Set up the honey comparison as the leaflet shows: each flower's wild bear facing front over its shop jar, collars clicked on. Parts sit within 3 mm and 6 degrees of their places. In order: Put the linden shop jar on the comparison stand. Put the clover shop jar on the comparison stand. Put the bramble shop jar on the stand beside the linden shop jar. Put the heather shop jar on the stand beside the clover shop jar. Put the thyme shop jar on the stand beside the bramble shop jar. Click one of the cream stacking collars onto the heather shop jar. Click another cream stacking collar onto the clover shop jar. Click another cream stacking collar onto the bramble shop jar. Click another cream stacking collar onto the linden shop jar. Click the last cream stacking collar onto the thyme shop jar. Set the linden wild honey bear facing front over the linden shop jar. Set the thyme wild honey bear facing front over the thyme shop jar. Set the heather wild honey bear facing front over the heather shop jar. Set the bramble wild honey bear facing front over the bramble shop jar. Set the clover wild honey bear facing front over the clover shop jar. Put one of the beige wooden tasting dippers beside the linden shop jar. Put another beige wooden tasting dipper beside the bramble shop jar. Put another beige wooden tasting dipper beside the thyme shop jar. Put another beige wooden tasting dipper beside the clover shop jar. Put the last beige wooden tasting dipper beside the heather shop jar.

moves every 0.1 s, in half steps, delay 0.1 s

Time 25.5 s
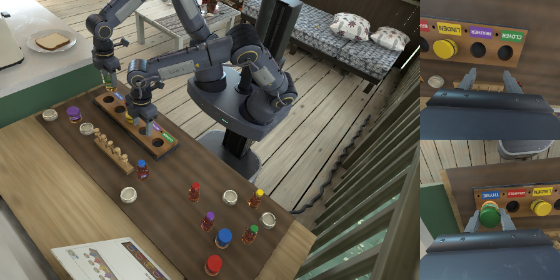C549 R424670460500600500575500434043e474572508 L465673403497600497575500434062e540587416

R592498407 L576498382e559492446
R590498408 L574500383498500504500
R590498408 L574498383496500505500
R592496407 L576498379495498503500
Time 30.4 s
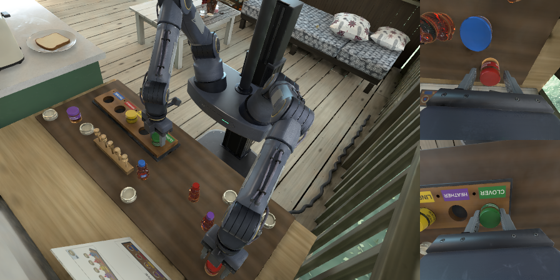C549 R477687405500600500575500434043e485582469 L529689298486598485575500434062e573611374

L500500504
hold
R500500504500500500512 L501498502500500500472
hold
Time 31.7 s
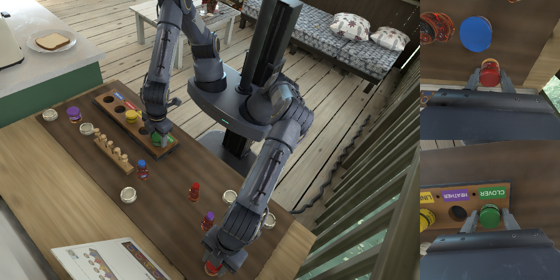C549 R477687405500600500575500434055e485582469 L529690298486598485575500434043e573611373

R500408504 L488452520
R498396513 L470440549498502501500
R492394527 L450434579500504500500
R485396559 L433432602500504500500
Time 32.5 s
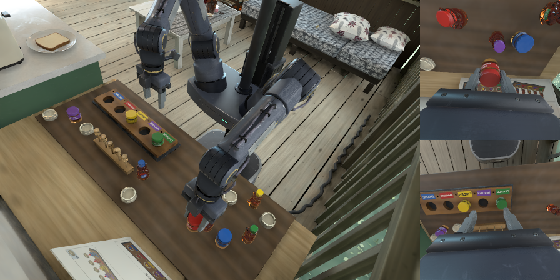C549 R473651419500600499575500434062e488568496 L513670321485598484572500431043e572589388

R465486630 L424466618500506500500
R464498631 L422482618500506500500
R466500627 L425492616500506500500
R467500629 L424498618502506499500
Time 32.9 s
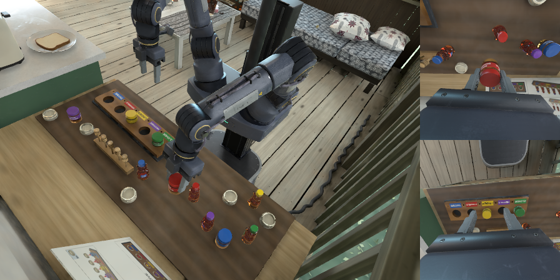C549 R465644448500600499575500434062e491565520 L496662348485598485569500428043e567582398

R468500631 L424498618500506500500
R467500629 L424498618500506500500
R467500629 L423498617501506502500
R466498627 L425498616501506502500
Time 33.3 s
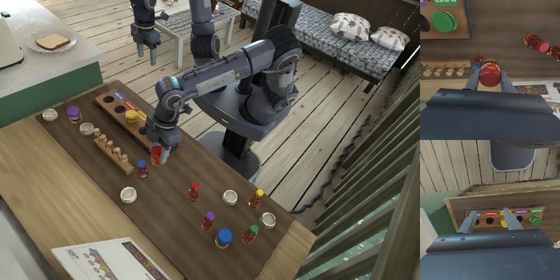C549 R458644474500600499575499434062e497566540 L480662372485598486566499425043e559580406

R469498623 L425498616500508500500
R476502603 L426498617500508500500
R480508575 L425498616501506502500
R489514541 L427498615501506502500
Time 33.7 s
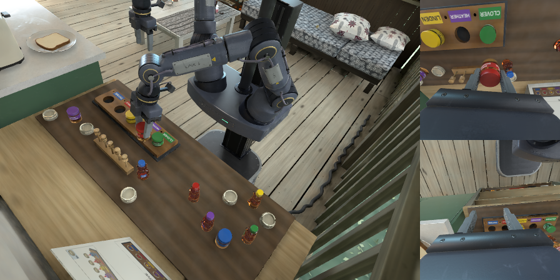C549 R452644499500600499575499434062e507569552 L464662396485598487562499422043e547581416

R497518515 L427498615500506500500
R502512503 L427500615500506500500
L427506615501506502500
L427528615501506502500
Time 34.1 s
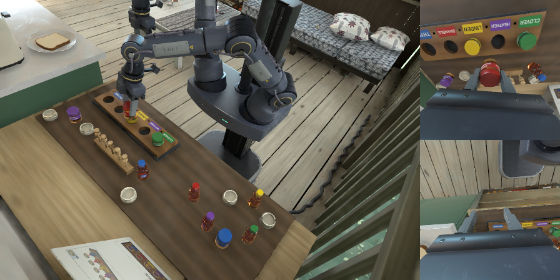C549 R450647504500600500575500434062e508570553 L450662417484598487560499420043e534587427

L431550610501506502500
L445570586
L463572560499504503500
L481558531
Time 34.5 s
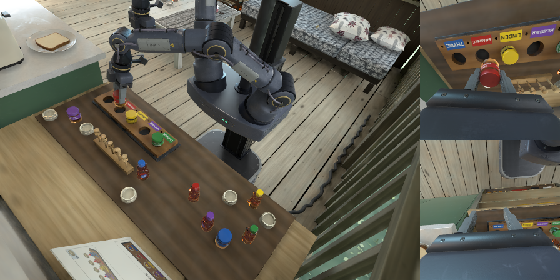C549 R450647504500600500575500434062e508570553 L435669440484598489556500417043e521600440

L494530510
L502512499500500500500
hold
hold
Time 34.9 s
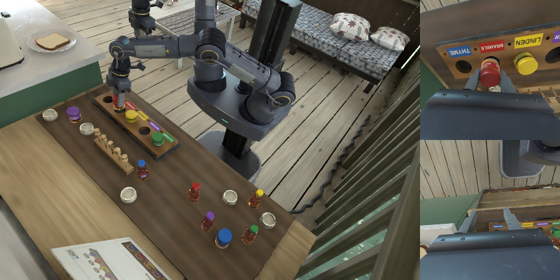C549 R450647504500600500575500434062e508570553 L431680446483598488555500417043e518605443

hold
hold
L503498498
R503498498 L505498497
L505498497
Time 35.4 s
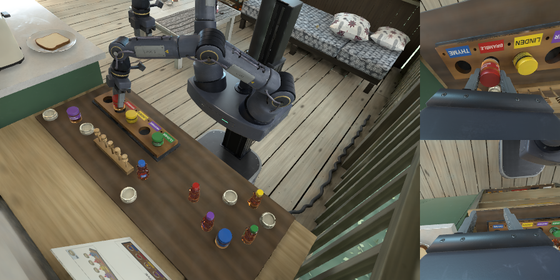C549 R450647504500600500575500434062e508570553 L431680446483598488555500417043e517606443

hold
R504498500
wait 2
L504500500
L503504498
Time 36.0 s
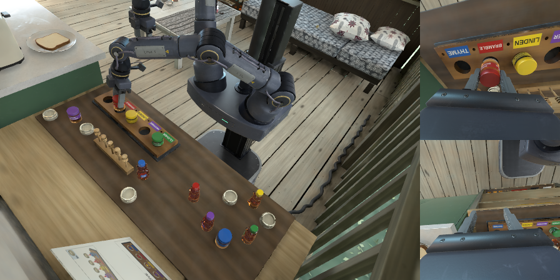C549 R450647504500600500575500434062e508570553 L432680445483598488555500417043e518605442

L502508499
L502510499
L503510501
L503508501
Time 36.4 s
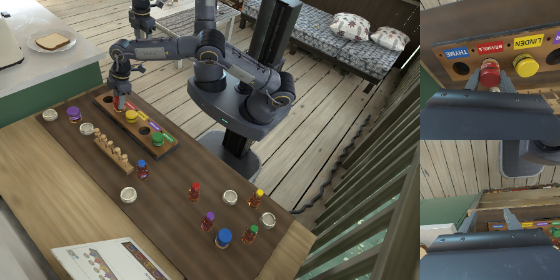C549 R450647504500600500575500434062e508570553 L432682445483598488555500417043e517606442

L503510501
L503510501
L503510501
L503508501
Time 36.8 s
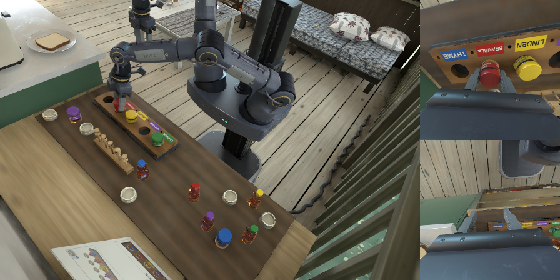C549 R450647504500600500575500434062e508570553 L432685445483598488555500417043e517607442

L503508501e498506492
L502506499
L502504499500500500512
R503500501 L503500501
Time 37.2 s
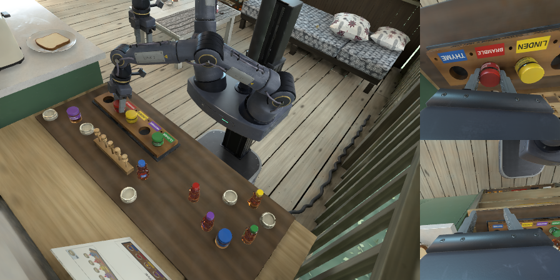C549 R450647504500600500575500434062e508569553 L432687445483598488555500417043e516608441

hold
hold
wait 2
L503480501
R502498499 L502458499500500500507
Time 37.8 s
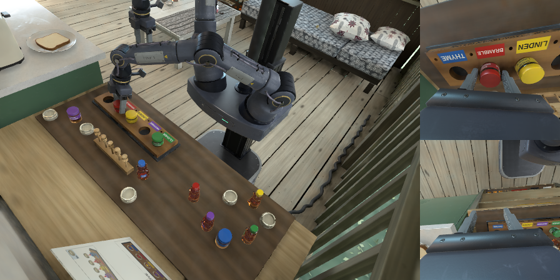C549 R450647504500600500575500434062e508569553 L432687445483598488555500417055e516608441

R498498492 L503428498
R487498482 L509412492
R466498457 L524416473499504503500
R448500433 L544438448499510503500
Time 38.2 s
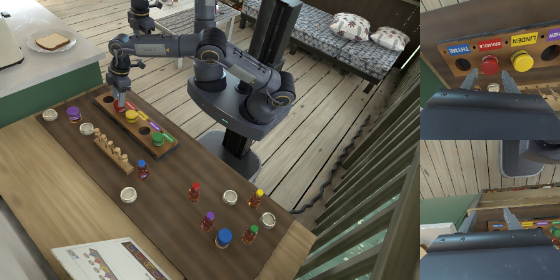C549 R449647502500600500575500434062e506569551 L432675445483598488555500417055e519603441

R435508413 L564470422499514503500
R425516404 L578488406497516504500
R422526402 L585498399497516504500
R423536404 L585498399497518504500
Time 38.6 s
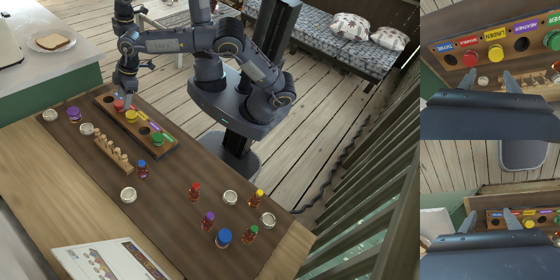C549 R435649486501600500575500434062e493565532 L444667430480597489548500412062e531589430

R423548404 L587496398497518504500
R422554402 L587498398497518504500
R421556400 L589498397498518504500
R421554400 L587498398497518504500
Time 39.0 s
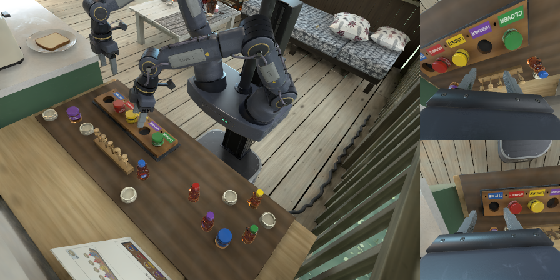C549 R419658466501600501575500434062e478570508 L461667409475596490536500407062e548580417

R422554402e435578397 L585496399500518504500
R423554404 L584498400500518504500
R427554408 L587498398499518503500
R434550420 L587498398497518504500
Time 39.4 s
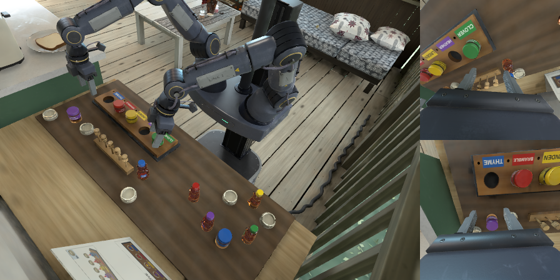C549 R405669448501600501575500434062e464586487 L476666391471596493525500403062e565577405

R456538447 L585498402498518505500
R474528471 L587498398498518505500
R491514489 L585498399500518504500
R499506498 L584498400500518504500
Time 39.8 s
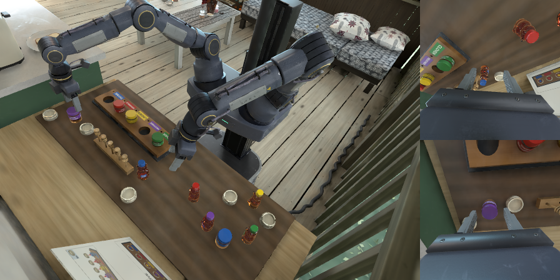C549 R393678433501600501575500434062e456602476 L493666370467594496512500401062e581578398

L584500400500518504500e554530461
L585500402500518504500
L585500399500518504500
L584500400498518505500
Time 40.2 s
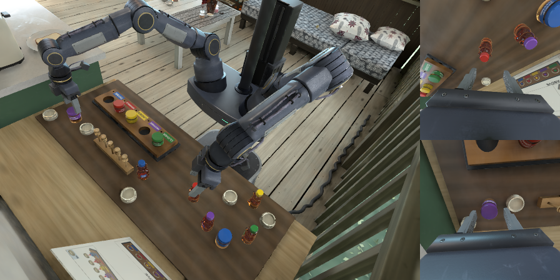C549 R392680433500600500575500434062e455603476 L513666346464593501498500400062e592584390

L583510403500518504500
R501500502 L580522409500516504500
L564544427499514503500
L547560446499510503500
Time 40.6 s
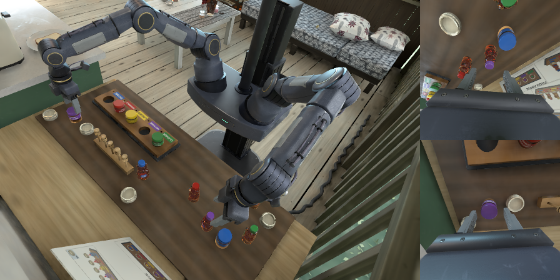C549 R392680433500600500575500434062e455603476 L528668328461592506486500401062e599593382

L525552472
L510532490
L500512500
L499502503
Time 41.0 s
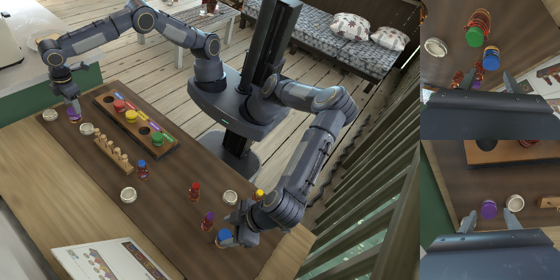C549 R392680432500600500575500434062e455603476 L536678318460591508481500402062e600601377

hold
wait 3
L499498503
R500498504 L497498504
hold
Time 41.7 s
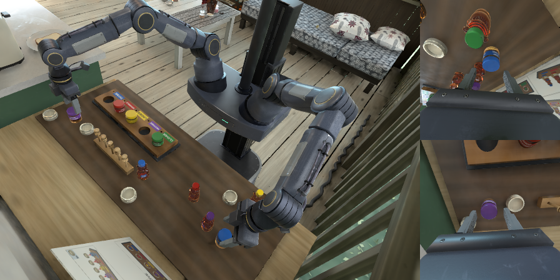C549 R392680432500600500575500434062e455603476 L536679318460591508481500402062e600601377

hold
hold
R496504500
R493512499
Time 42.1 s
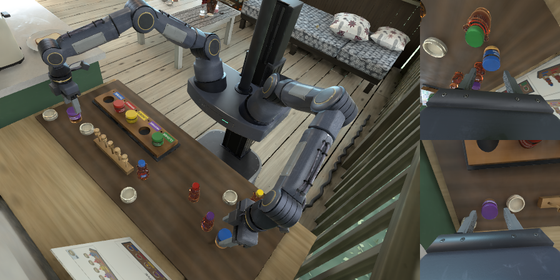C549 R392680433500600500575500434062e455602476 L536679318460591508481500402062e600601377

R496526500
R497536499
R498538501
R501530502
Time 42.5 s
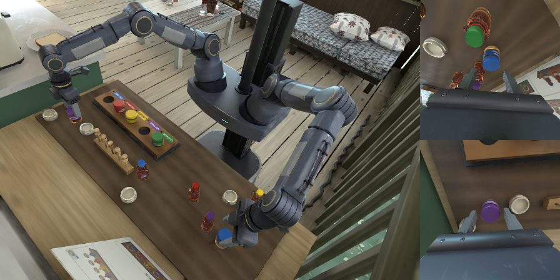C549 R391686432500600500575500434062e454606475 L536679318460591508481500402062e600601377

R501518502
R501510502
R501504502
hold
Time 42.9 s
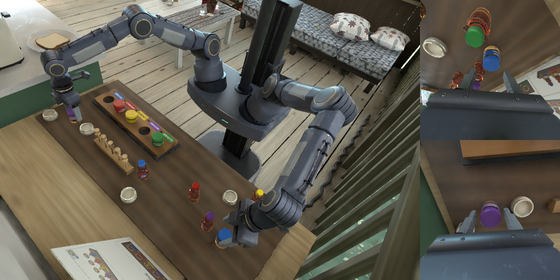C549 R391690432500600500575500434062e453608474 L536679318460591508481500402062e600601377

hold
R501500502500500500472
hold
hold
hold
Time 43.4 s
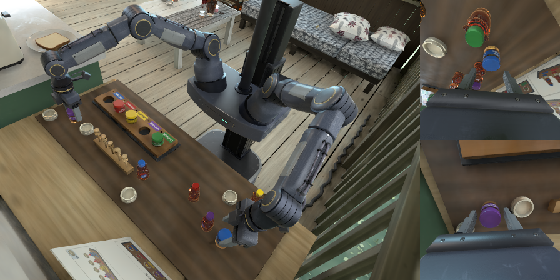C549 R391690432500600500575500434062e453608474 L536679318460591508481500402062e600601377

hold
hold
hold
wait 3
R502480503
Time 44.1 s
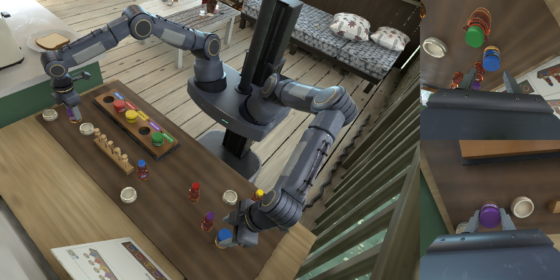C549 R391690432500600500575500434043e453608474 L536679318460591508481500402062e600601377

R505458502
R526428497
R551408492
R579404485
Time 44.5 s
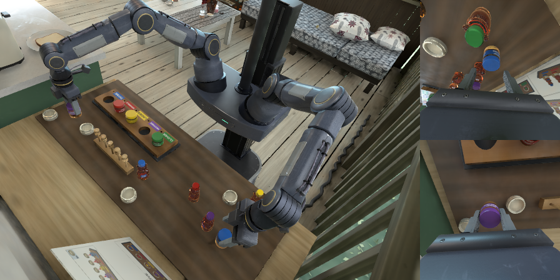C549 R394680432500600500575500434043e455603475 L536679318460591508481500402062e600601377

R600416482
R613448480
R615478481
R613496480
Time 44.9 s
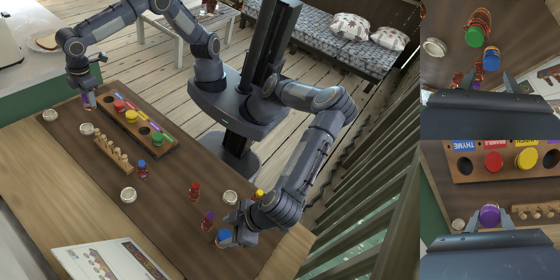C549 R412667428500600500575500434043e468586479 L536679318460591508481500402062e600601377

R613498480
R611498481
R611500481
R612512478
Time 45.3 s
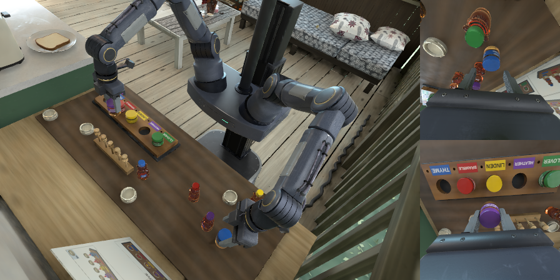C549 R435666424500600500575500434043e479577481 L536679318460591508481500402062e600601377

R608530480
R594552484
R572564489
R538552494
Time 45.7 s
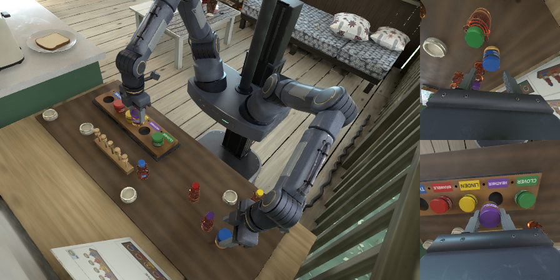C549 R457673419500600500575500434043e487574480 L536679318460591508481500402062e600601377

R516530500
R504512503
R499504503
hold
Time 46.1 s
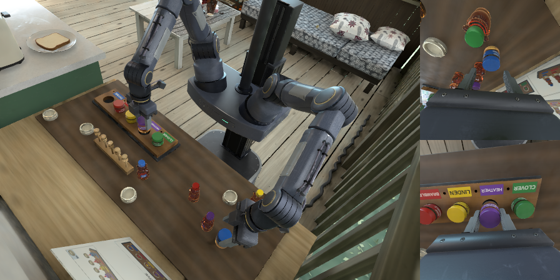C549 R462681418500600500575500434043e488576476 L536679318460591508481500402062e600601377

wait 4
R501500502 L501502502
L501508502
L501510502
R499500503 L502510503
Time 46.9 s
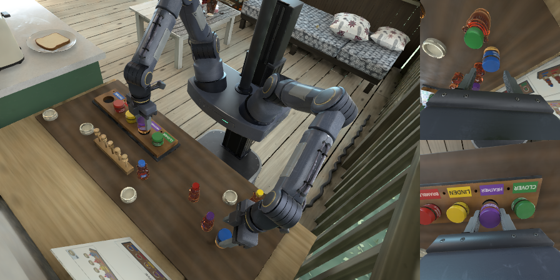C549 R462681418500600500575500434043e488576476 L536680318460591508481500402062e600602376

L502510503
R499502503 L501510502
L500510500
R502500503 L502510499
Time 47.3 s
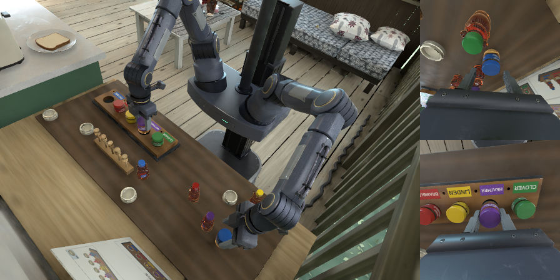C549 R462681418500600500575500434043e488576476 L536682318460591508481500402062e600603376

R502502503 L503510501
R501506502 L502510503
R499508503e505506488 L500510504
R499510503e505504488 L499510503
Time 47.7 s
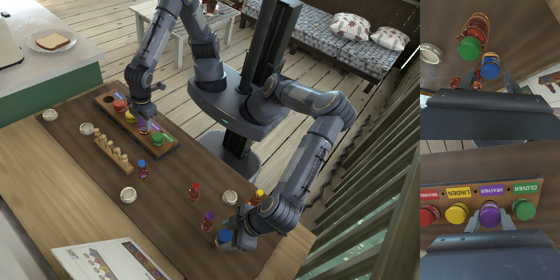C549 R462682418500600500575500434043e488576476 L536685318460591508481500402062e600604375

R499510503e501504490 L501510502
R501508502e496506493 L501510502
R501508502 L499508503
R501508502 L499506503
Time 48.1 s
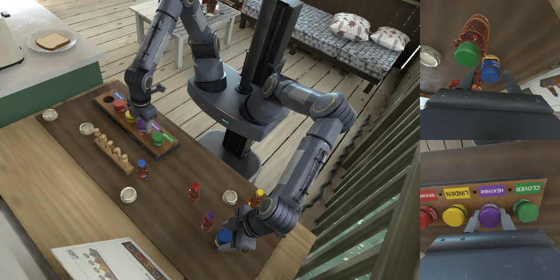C549 R462685418500600500575500434043e488577474 L536688318460591508481500402062e600605374

R499510503 L499504503500500500472
R499508503 L501502502
R499506503500500500512 L501500502
R500502504
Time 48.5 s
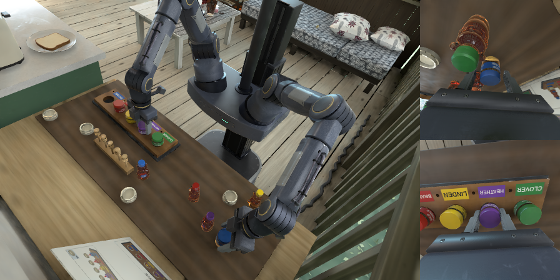C549 R462687418500600500575500434043e488578473 L536689318460591508481500402062e600606374

hold
R499500503
hold
hold
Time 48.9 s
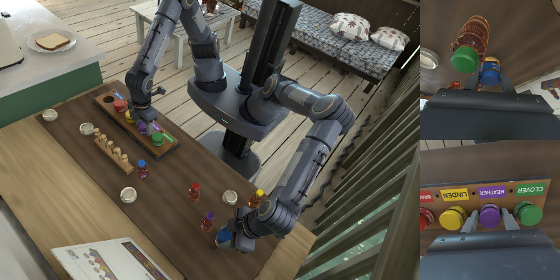C549 R462687418500600500575500434055e488578473 L536689318460591508481500402043e600606374

hold
hold
R502480503 L499480503
R502458503500500500513 L499458503
R499428503 L499424503
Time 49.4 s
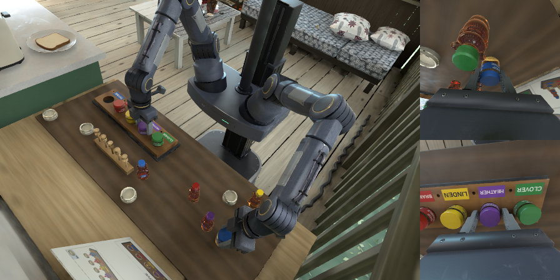C549 R462685418500600501575500434055e488578473 L536687318460591508481500402043e600605374

R498410505 L499406503
R499396514 L497394504
R497396531 L492402511
R490394563 L477428532
